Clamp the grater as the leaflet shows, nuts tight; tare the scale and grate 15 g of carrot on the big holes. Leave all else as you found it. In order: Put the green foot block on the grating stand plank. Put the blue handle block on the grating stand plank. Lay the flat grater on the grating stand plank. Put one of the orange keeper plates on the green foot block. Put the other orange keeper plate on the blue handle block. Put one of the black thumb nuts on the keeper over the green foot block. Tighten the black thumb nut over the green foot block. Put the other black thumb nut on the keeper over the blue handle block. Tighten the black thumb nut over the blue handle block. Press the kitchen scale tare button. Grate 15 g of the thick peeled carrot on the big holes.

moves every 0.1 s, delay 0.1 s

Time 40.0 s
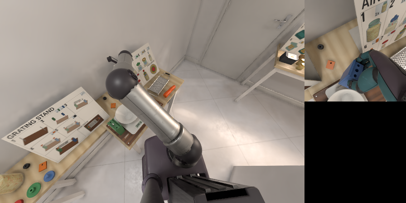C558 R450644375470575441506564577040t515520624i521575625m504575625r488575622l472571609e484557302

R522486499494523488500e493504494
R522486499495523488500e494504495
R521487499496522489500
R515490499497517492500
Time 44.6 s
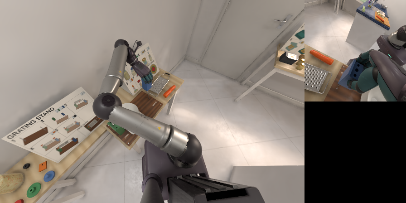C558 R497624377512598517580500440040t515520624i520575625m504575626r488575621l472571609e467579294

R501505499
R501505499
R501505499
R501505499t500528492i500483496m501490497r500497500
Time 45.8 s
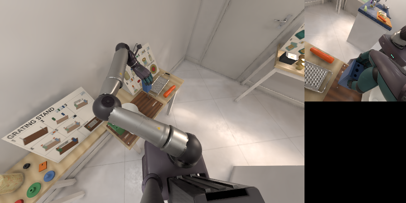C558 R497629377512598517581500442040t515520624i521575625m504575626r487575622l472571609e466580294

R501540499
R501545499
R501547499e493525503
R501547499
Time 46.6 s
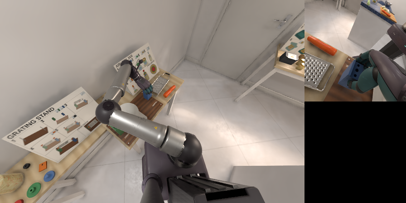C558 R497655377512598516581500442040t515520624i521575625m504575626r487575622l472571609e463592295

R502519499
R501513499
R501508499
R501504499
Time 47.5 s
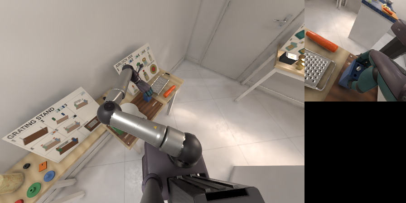C558 R498662377512598517581500442040t515520624i521575625m504575626r487575622l472571609e462596296

Rt501466497i501542490m500534494r500528497l498519498
R501500499t500450487i501547486m500545489r499540492l497533492
Rt500456484i500537484m500540486r500543484l494544478
Rt499475484i500517489r501527487l499530481
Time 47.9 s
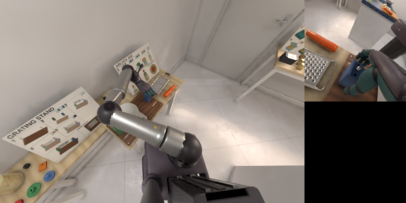C558 R498663377512598517582500442096t516489623i521612618m504606621r487601619l470591607e462596296

Rm500510494l502516486
Rm500506496r500506496l502507492
R501497500t500499498
R502486501t500499499
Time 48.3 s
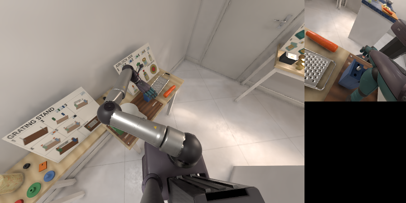C558 R498663377512598517581500442096t515464607i521629607m504629610r488629606l469623586e462596296

R505474505500499500500l500501499
R509469512499495500500e505489506
R514471518499489501500t500504504i500495505m500495505r500495504l502496505
R515479520499483501500
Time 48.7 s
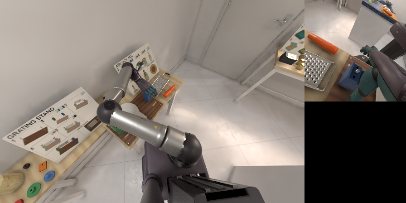C558 R498657379512598517582500443096t515464606i521629607m504631608r487631605l469625584e463593297

R514485520499478501500t500504504i500495504m500494504r500495504l502496505
R513490518499475500500t500503503i500497502m500496502r500497503
R512492516499473500500i500499500m500499500
R513494516498473500500t500503501i500497502m500498501
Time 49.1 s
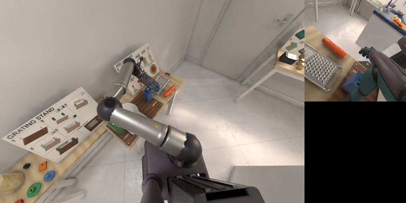C558 R502652385507598517592500461096t515468611i521624612m504624613r487625609l471620589e464590297

R513494516498473500500t500499499i500499501m500500501
R513495517499473500500t500502501m500499500
R513495517499473500500t500509506i500496502m500498501e502489496
R512495516499473500500t500501501i500499501m500499501
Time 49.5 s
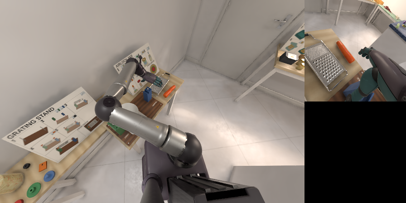C558 R506650390502599516599500489096t515470612i521622613m504623614r487624611l471620590e465586296

R512496516499473500500t500504502i500497502m500498501
R512496517499473499500t500495497i500503499m500501500
R513497517499473499500
R513497517499473499500i500503498
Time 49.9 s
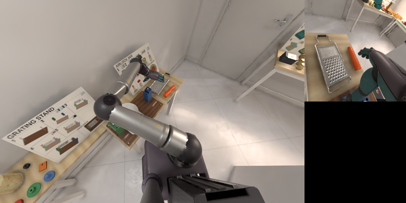C558 R509649396497599514598500518096t515474615i521620615m504622615r487624611l471620590e466581295

R513498517499473499500
R512498517499473499500
R512499517499473499500
R512500517499473499500
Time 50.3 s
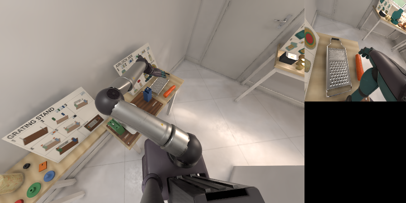C558 R512649401495599511589500545096t515470613i521623613m504623615r487624611l471620590e470574297

R513502517500474499500
R512503517500473499500
R512505516500473499500
R511507515500473499500
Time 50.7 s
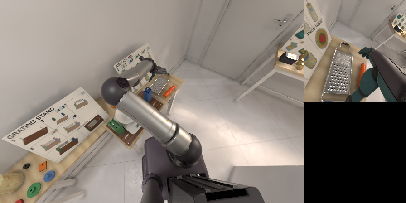C558 R516650407493599508573499569096t515470613i521623613m504623615r487624611l471620590e478565302

R511508515500473499500
R510510514500473499500
R510511513500473499500
R509512512500473499500
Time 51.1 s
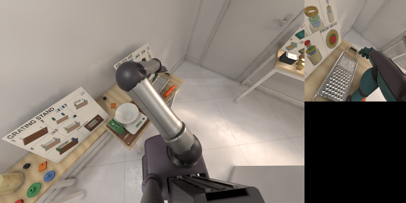C558 R519653412492600505547500588096t515470613i521623613m504623615r487624611l471620590e497554312

R508513511500473499500
R507514510501473499500
R506515509501473499500
R506516508501473499500
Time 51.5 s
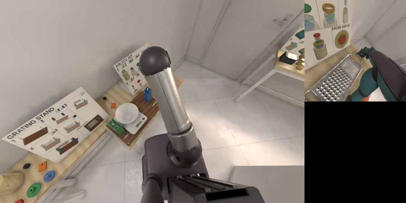C558 R521657415493600502523500597096t515470613i521623613m504623615r487624611l471620590e512550319

R505516507501473499500
R504517505501473499500
R503518504501473500500
R503519504501473500500
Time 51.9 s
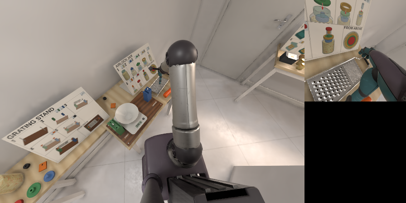C558 R522663417495600501494499600096t515470613i521623613m504623615r487624611l471620590e533550326

R503519503501473500500
R503519502501473499500
R502520501501473499500
R502520501501474500500e544533513
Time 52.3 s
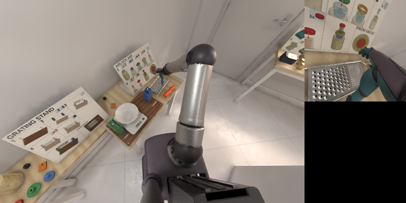C558 R523669419496600500462499593096t515470613i521623613m504623615r487624611l471620590e557559333

R501520500501474500500e540535512
R501520499501473500500e535536511
R501520499501473500500
R501520499502473500500
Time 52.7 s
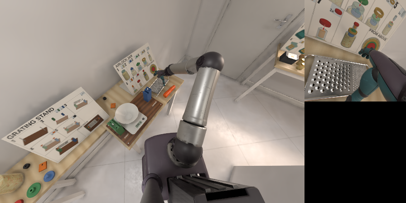C558 R523675419497600500441498581096t515470613i521623613m504623615r487624611l471620590e566566335

R500520499502474500500
R500517499502477500500
R500514499501482500500
R500508499501488500500
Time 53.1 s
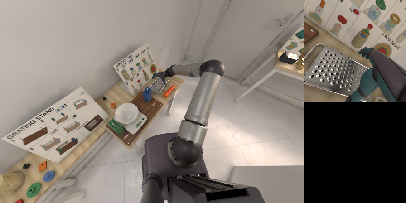C558 R523681419497600501421498561096t515470613i521623613m504623615r487624611l471620590e573577338

hold
hold
hold
hold
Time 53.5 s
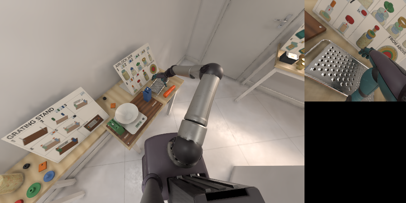C558 R523683419497600501415497552096t515470613i521623613m504623615r487624611l471620590e575581339

hold
hold
R500500499
R499500499
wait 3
R500504499t500505503i500495504m500496503r500495503l501496504
R500508500500500499500t500503501i500498501m500499500
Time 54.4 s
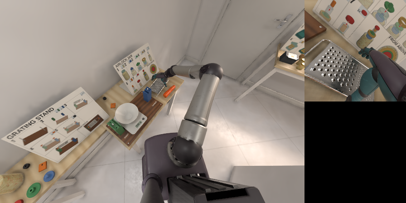C558 R522684419497600501415497552096t515470613i521623613m504623615r487624611l471620590e575581339

R500511500t500507504i500496502m500498501
R500512500t500501501r500499501
R500510499t500503501i500496502m500498501
R500508499t500507503i500493503m500496501
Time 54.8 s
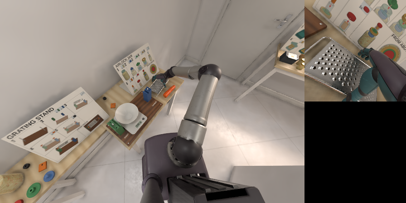C558 R523687419498600501415498552096t515476616i521618616m504620616r488619614l472616594e574583340

Rt500498499i500500501m500499501
Rt500501500i500502499
Rt500506502i500499500m500499501
Rt500500501i500497502m500496503r500496503l500495504
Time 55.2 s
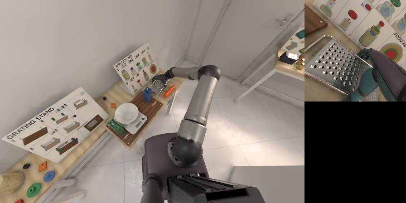C558 R523689419498600501415498552096t515478617i521617617m504619617r488619614l472616594e574585341

Rt500501502i500499502
Ri500500501m500496503r500495503l500495504
Rt500502501i500497502m500496503r500495503l500495504
Ri500495503m500496503r500495503
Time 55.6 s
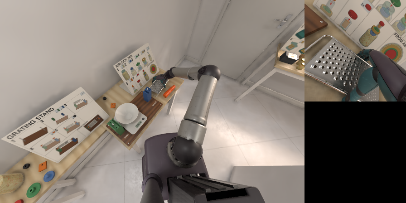C558 R523689419498600501415498552096t515480619i521615619m504614621r488614617l472610598e574585341

Rt500503502m500495503r500496503l500494504
Rt500505503i500501500m500495503r500495503l500494504
Rt501500500i500501499m500494502r500495502
Rm500493501r500499500l500497502
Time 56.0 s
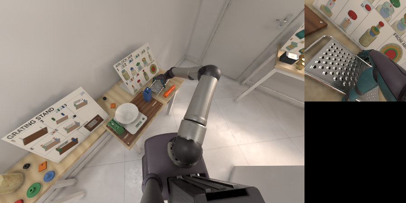C558 R522688419498600501415498552096t515481620i521613621m504610624r488609621l472603603e575585341

Rm500493501l500497502
Rl500496502
Ri500501500m500496501
Rl500498501
Rl500498501
Rm500501500l500498501
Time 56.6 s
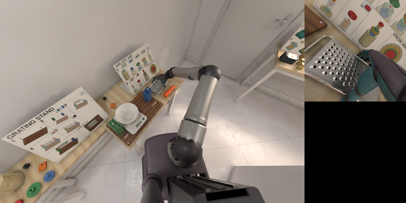C558 R522688419498600502415497552096t516481620i521614620m504607624r488609620l472597606e575585341

Rt499508503i500495502m500499501l500506497
Rt500515504i500492503m500497501r500498501l500507496
Rt500520505i500490503m500495501
Rm500494501r500495501
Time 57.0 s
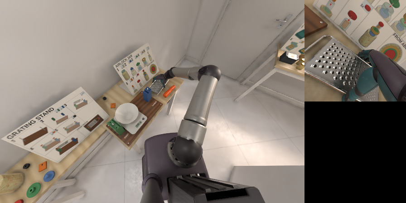C558 R523688419498600501415497552096t516486622i521612621m504608624r488610620l472601604e575585341

Rt499515503i500489504m500493501r500493502
Rr500494502
Rr500495501
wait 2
R500488499
R499472499t498514502i500488504r501495501
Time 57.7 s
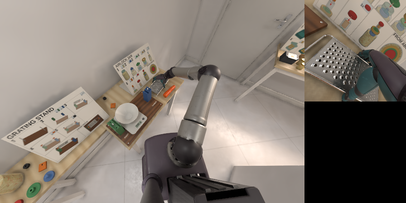C558 R523688419498600501415498552096t516486622i521613620m504608624r487610620l473600605e574585341

R499451499
R500434499501501500500
R500426498t496512502i500487504m500492501r500496502
R499422497500502500500
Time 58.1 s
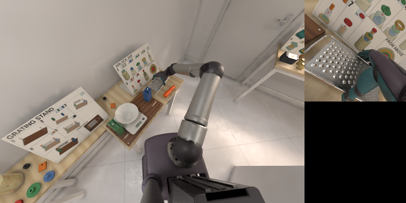C558 R522677419498600501415498552096t517487622i521613620m504609624r488611619l473600605e574577338

R496423493
R492424487t496512502r501493502
R485430476500501500500
R478436466500501500500
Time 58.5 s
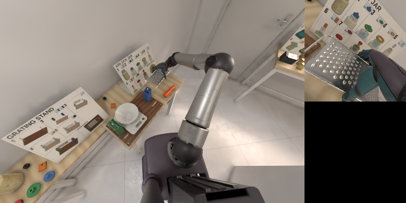C558 R522654418498600501416498554096t516486622i521612620m504608624r487611620l473600604e571562330

R470448455500501500500
R464460447500501500500
R460474441499502500500
R458484438
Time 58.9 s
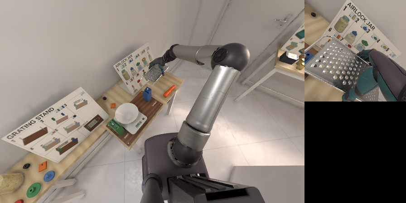C558 R514636406498600502416497555096t515486622i521612620m504608624r488610620l473600604e567547318

R458491436
R457495435500501500500
R457496434500501500500
R457497434
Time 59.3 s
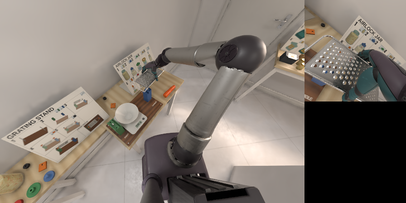C558 R501632387498600501417498556096t515486622i521612620m504608624r488610620l473600604e562537306

R457497434500501500500
R458498435500501500500t497512502m501493501r500494502
R458499435
R458501435500501500500
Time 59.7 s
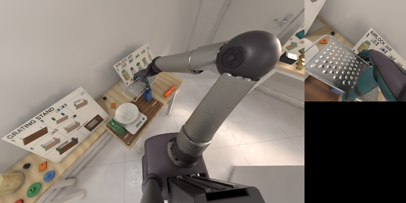C558 R486632365498600502418498557096t515486622i521612620m504608624r488610620l473601604e552528292

R458507436500501500500
R460515438500502500500
R465528446
R471540455
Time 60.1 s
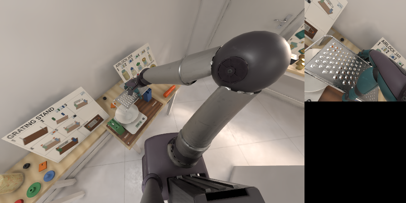C558 R474634348499600501419498558096t515486622i521612620m505608624r488610620l473601604e546526285

R481545469500501501500
R490543482
R497530491t497511502r501493502
R500517496500500500500
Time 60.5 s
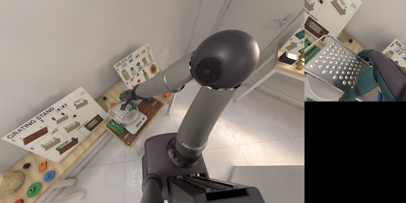C558 R467648337498600501420498560096t515486622i521612620m505608624r488610620l473601604e536528291

hold
hold
hold
hold
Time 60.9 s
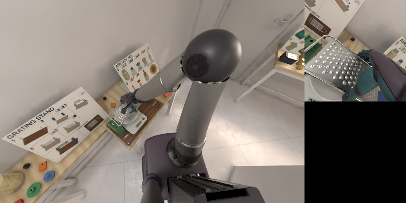C558 R466651336498600501420498560096t515486622i521612620m505608624r488610620l472601604e535528293

R502503499500500499500
R503507499500500498500
R504510499
R503510499
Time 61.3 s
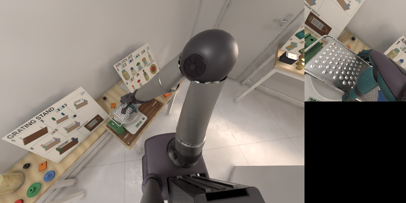C558 R467652336500600501420499560096t515486622i521612620m505608624r488610620l472601604e533529294

R503510499
R502509499
R500508498
R500506498
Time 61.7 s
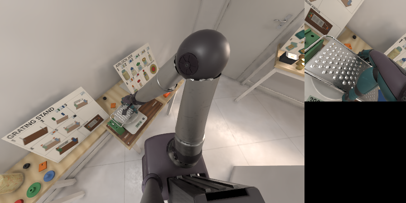C558 R467655336500600501420500560096t515486622i521612620m505608624r488610620l472602604e532530296

R501504499t498511502m499493502r500492502
R503502502
R503500501
R501500500t499509502i500491503m500495501r500495502
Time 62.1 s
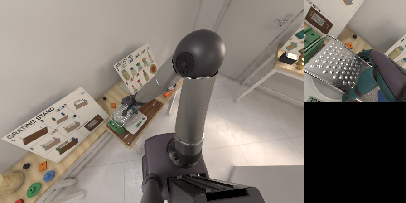C558 R467657336500600501420500560096t516486622i521612620m504607625r488609620l472602604e531530297

Rt499503501i500497501m500498500r500498501l500501500
Rt499499499i500501499m500501499r500501499
Rt499497498i500503498m500503498r500503498l500502499
Rt499496497i500505496m500505497r500505497l500504498
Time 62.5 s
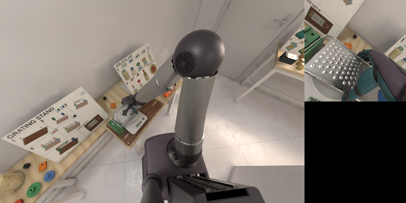C558 R467657336500600501420500560096t516483621i521613620m504608624r487611619l472602603e531531298

Rt500490494i500511493m500512493r500510494l500512491
Rt500492495i500506496m500510494
Ri500501500
hold
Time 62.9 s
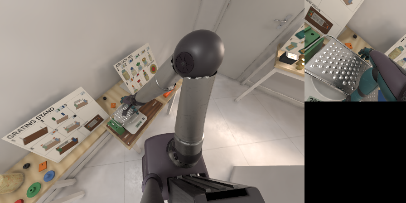C558 R467657336500600501420500560096t515474615i521621614m504620617r487620614l473612597e531531298

Rl499504497
hold
Rl499504496
hold
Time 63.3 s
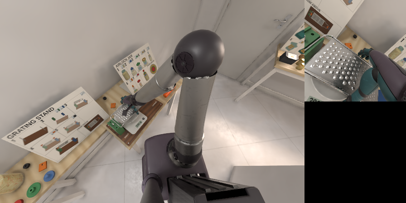C558 R467657336500600501420500560096t515474615i521619616m504621617r487621613l472615594e531531298

hold
hold
hold
R502499499
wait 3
R502490499
R502481499
R501474499
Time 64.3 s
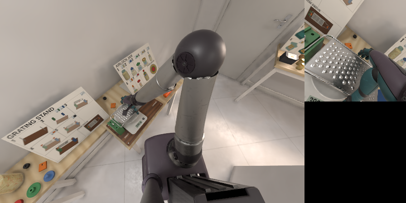C558 R467656336500600501420500560096t515474615i521619616m504621617r487621613l472614595e531530297

R501474499
R501480499
hold
hold
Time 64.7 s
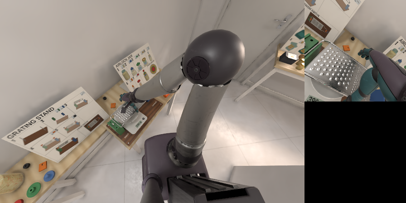C558 R467649336500600501420499560096t515474615i521619616m504621617r487621613l472614595e534528290

hold
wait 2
Rt500501501i499499501m500492502r500498500
Rt500505504i497494504m500468501r500476505l499497502
Rt500510507i495489507m501435481r501438494l502465512
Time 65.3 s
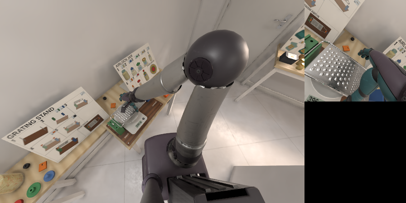C558 R467648336500600501420500560096t515474615i521619616m504619617r487620613l472614595e535527289

Rt502512506i496488506m502437461r502428466l506433495
Rt503509504m502462463r502450450l507434463
Rt499505502m501489479r501483463l502465456
Rt498502501r501497488l502493471
